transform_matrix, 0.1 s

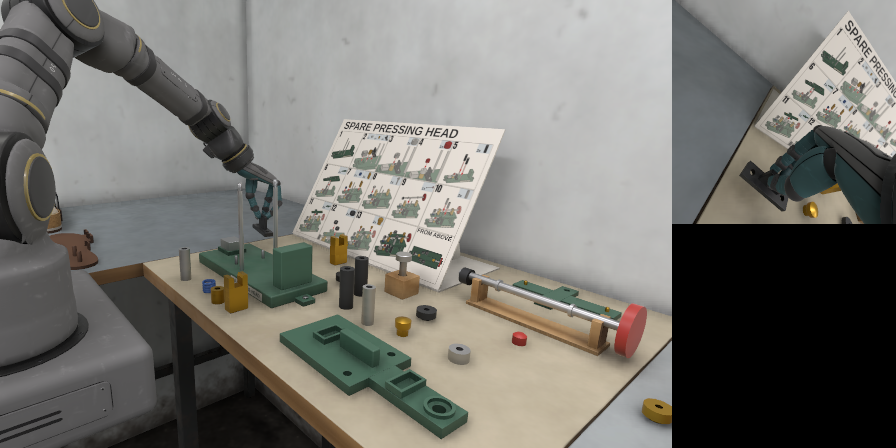R 530 267 893, 0 1 -100, 96 -29 0, 2, tips 12 29 104, 18 42 105, 3 44 105. Base. Camera 43 -533 1117, 63 73 -25, 76 -65 3
matrix: 0.289 0.957 -0.003 0.530 0.957 -0.289 0.006 0.267 0.004 -0.004 -1.000 0.893; gripper: 0.002; thumb: 0.012 0.029 0.104; index: 0.018 0.042 0.105; middle: 0.003 0.044 0.105
base: 0.000 0.000 0.000

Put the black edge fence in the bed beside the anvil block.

matrix: 0.625 0.781 0.001 0.468 0.781 -0.625 0.001 0.275 0.001 0.000 -1.000 0.923; gripper: 0.000; thumb: 0.014 0.041 0.100; index: 0.017 0.034 0.102; middle: 0.003 0.041 0.103
